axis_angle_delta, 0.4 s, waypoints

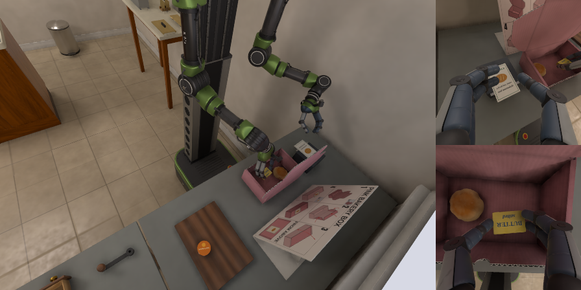R 503 -52 70, 43 -1 -90, 14 -99 7, 49, tips 0 -34 145, 12 30 146, -12 35 146. L 481 232 191, 74 -36 -57, -44 -90 0, 30, tips 0 24 145, 12 -23 146, -12 -23 146. Base. Camera 698 -589 887, -43 42 -80, 57 81 11

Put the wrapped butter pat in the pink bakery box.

right position: 0.8 0.6 -4.7; rotation: 0.12 0.03 0.99 0.8; gripper: 3.4; thumb: 0.0 0.5 -0.1; index: 0.0 -0.3 0.0; middle: 0.0 -0.8 -0.1
left position: 0.0 0.0 0.0; gripper: 3.0; thumb: 0.0 0.0 0.0; index: 0.0 0.0 0.0; middle: 0.0 0.0 0.0
base: 0.0 0.0 0.0
